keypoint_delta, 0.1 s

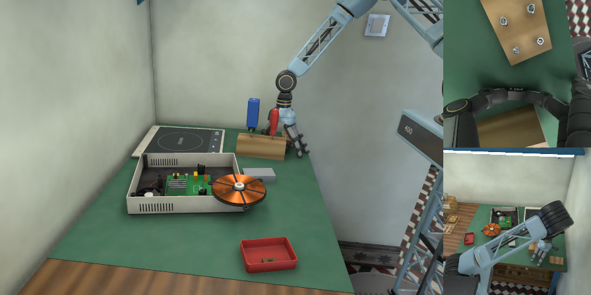R 265 549 1181, 0 100 -9, 82 -5 -57, 29, tips 0 -28 157, 30 111 168, 0 24 159, -30 104 172. Base. Camera 557, 2 43 90, 100 -4 0

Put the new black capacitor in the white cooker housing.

R502503499502497498478502514t500502499i500499501m500496499r500498501 B500500500
